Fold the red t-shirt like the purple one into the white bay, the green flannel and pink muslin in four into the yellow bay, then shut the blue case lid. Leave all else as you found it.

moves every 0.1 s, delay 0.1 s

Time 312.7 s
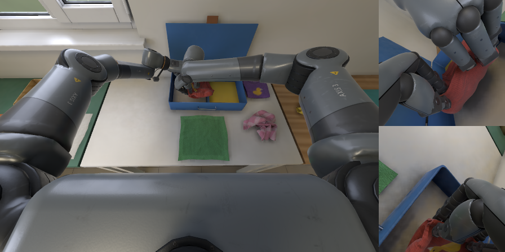C563 R497631372535591523406534507002t515533625i524551625m506551625r487549622e574553316 L496631398534590525406534507002t516464624i524447626m506445626r487453620e432555317 E500563

R491502499 L492502500
L497501499500500501500e496503499
R498499499501500501500 L499500499
hold
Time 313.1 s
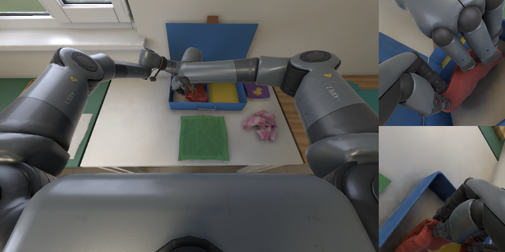C563 R493632372531592523405531506002t515533625i524551625m506552625r487549622e573554316 L492632398531592525405530506002t516464624i524447626m506445626r487453620e430554317 E500563

hold
R496500499500499503500 L497500500500500502500
R493500499500499507500 L494500500500499504500
R491501499500498510500 L491501500500498506500
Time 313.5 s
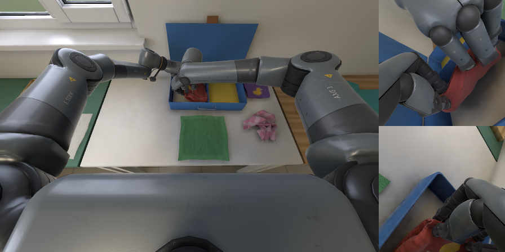C563 R492632372529593523404529505002t515533625i524551625m506552625r487549622e573555316 L491632398529592525404529506002t516464624i524447626m506445626r487453620e430554317 E500563

R490503498500497513500 L490503500500498507500
R493505499500496515500e512510494 L493505500500498508500e498495500
R497507499500496515500e513511493 L497505500500498509500e500496501
R500508499500497515500e514513492 L500507500500498510500
